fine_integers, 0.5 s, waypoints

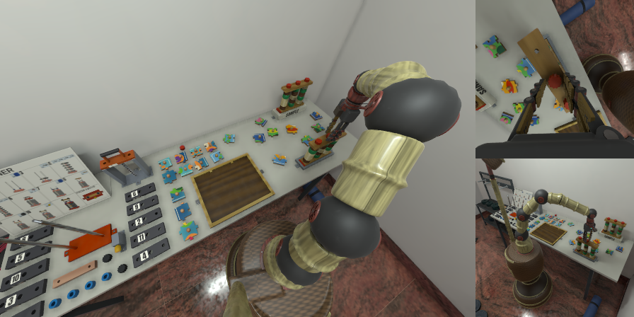R 521 -381 218, 1 0 -100, -98 18 -1, 42. Base. Head -9 56. Camera 47 176 824, 55 -9 -83, -16 -99 0
52079,-38084,21797,-20127,24038,-27,4152,0,0,0,-1593,9767

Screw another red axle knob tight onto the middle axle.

52055,-38099,21850,-27958,14291,-84,2424,5,-4,0,-1595,9767
